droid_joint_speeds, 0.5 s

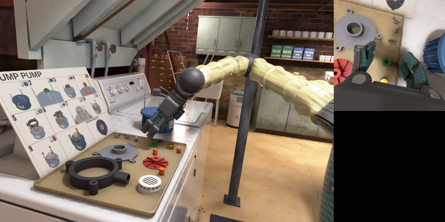R joints 127 68 57 133 67 76 82, 653 -332 71, 54 -15 -83, -26 -96 0, 75. Torso joints 562. Camera 539 472 342, 8 -97 -24, -99 -10 7

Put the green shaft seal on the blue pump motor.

[-0.02, 0.00, -0.02, 0.00, -0.03, -0.02, 0.01, 0.33, 0.000]
